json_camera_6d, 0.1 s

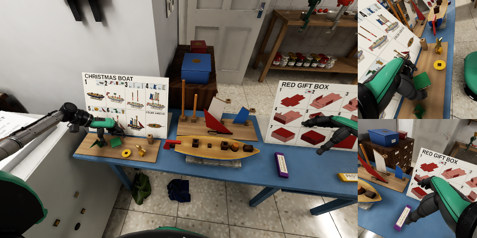R 476 63 534, -41 53 74, 11 -78 62, 96, tips 15 -12 123, 21 106 124, 4 106 125, -13 107 122, -28 104 102. L -304 97 711, 15 80 58, -87 39 -31, 46, tips 15 -5 125, 15 -88 125, 7 -44 74, -10 -40 66, -21 -39 59. Base. Head 12 45. Camera 632, -1 -68 -73
{"right": {"position": [0.476, 0.063, 0.534], "rotation": [-0.905, -0.336, -0.259, 0.114, -0.780, 0.615], "gripper": 0.096, "thumb": [0.015, -0.012, 0.123], "index": [0.021, 0.106, 0.124], "middle": [0.004, 0.106, 0.125], "ring": [-0.013, 0.107, 0.122], "little": [-0.028, 0.104, 0.102]}, "left": {"position": [-0.304, 0.097, 0.711], "rotation": [0.470, 0.457, -0.755, -0.870, 0.386, -0.308], "gripper": 0.046, "thumb": [0.015, -0.005, 0.125], "index": [0.015, -0.088, 0.125], "middle": [0.007, -0.044, 0.074], "ring": [-0.010, -0.040, 0.066], "little": [-0.021, -0.039, 0.059]}, "base": [0.000, 0.000, 0.000], "head": [0.213, 0.787]}

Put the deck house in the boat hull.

{"right": {"position": [0.476, 0.063, 0.534], "rotation": [-0.905, -0.336, -0.259, 0.114, -0.780, 0.615], "gripper": 0.096, "thumb": [0.015, -0.012, 0.123], "index": [0.021, 0.106, 0.124], "middle": [0.004, 0.106, 0.125], "ring": [-0.013, 0.107, 0.122], "little": [-0.028, 0.104, 0.102]}, "left": {"position": [-0.303, 0.109, 0.720], "rotation": [0.471, 0.457, -0.755, -0.869, 0.386, -0.309], "gripper": 0.040, "thumb": [0.015, -0.008, 0.125], "index": [0.015, -0.083, 0.125], "middle": [0.007, -0.043, 0.073], "ring": [-0.010, -0.040, 0.066], "little": [-0.022, -0.039, 0.059]}, "base": [0.000, 0.000, -0.001], "head": [0.213, 0.787]}
